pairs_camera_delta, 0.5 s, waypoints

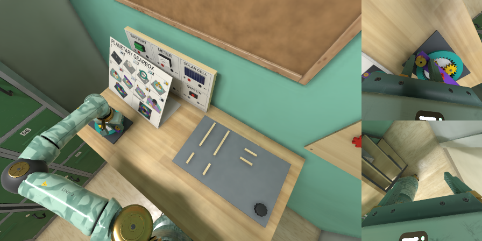R 521 660 306, 4 45 89, 46 78 -41, 110. L -316 34 801, 3 44 90, -100 -4 5, 34. Camera 776, -4 -45 -89

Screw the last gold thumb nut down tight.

R: position x=+0 y=+0 z=+0 rotation rx=+0.0 ry=-0.1 rz=+0.2 | L: position x=+0 y=-2 z=-1 rotation rx=-1.5 ry=-27.9 rz=-57.2
